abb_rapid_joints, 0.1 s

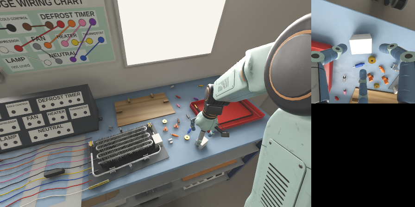R joints 21 9 122 7 39 -102, 344 -133 70, 1 1 -100, 24 97 1, 74, tips 0 -45 146, 39 23 147, -38 22 146. Torso joints 210. Base. Camera 54 185 633, 69 -22 -69, -30 -95 0
MoveAbsJ [20.7,9.1,122.4,6.6,39.0,-101.8], vmax, fine, tool0;
g_MoveTo 73.8;
Set_thumb [0.0,-45.0,146.3];
Set_index [39.1,22.9,146.5];
Set_middle [-38.4,22.0,146.1];
Set_torso [210.0];
Set_base [0.0,0.0,0.0];

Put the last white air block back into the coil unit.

MoveAbsJ [21.0,9.4,122.6,6.0,38.4,-104.6], vmax, fine, tool0;
g_MoveTo 73.9;
Set_thumb [0.0,-44.8,146.2];
Set_index [38.8,22.6,146.5];
Set_middle [-38.8,22.1,146.1];
Set_base [0.0,-0.1,0.0];
